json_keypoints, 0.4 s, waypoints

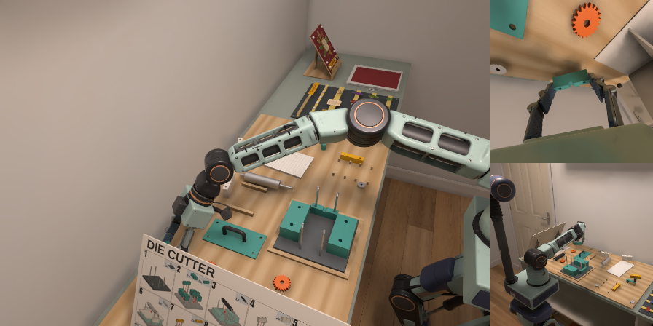R 778 291 892, 36 44 -82, -70 71 7, 79. Base. Camera 338 681 1657, 35 -67 -65, -90 -43 -4
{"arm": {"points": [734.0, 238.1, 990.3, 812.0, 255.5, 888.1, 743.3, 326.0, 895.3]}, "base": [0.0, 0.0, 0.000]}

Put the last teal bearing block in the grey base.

{"arm": {"points": [687.4, 235.8, 1044.5, 739.8, 224.5, 928.3, 708.9, 307.1, 940.4]}, "base": [0.0, -0.1, 0.000]}
